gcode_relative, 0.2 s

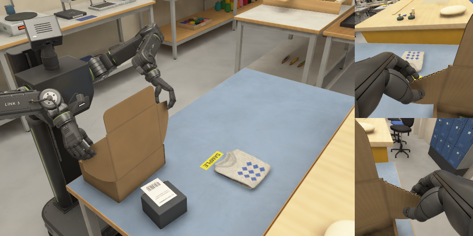R 546 -177 258, 28 43 -86, 79 -61 -5, 22, tips 13 22 105, 17 57 105, 3 57 105, -10 57 102, -23 59 92. L 548 162 259, 25 -45 -86, -84 -55 4, 22, tips 13 -22 104, 17 -56 106, 3 -56 105, -10 -57 102, -23 -59 92. Base. Camera 1283 -582 882, -56 62 -55, 76 65 -4

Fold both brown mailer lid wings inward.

T1 G91 G1 X-1.4 Y-4.0 Z-0.2 A-0.3 B-1.1 C2.7 S22.3
T2 G91 G1 X-2.4 Y3.1 Z-0.5 A0.8 B-0.8 C-4.0 S22.2
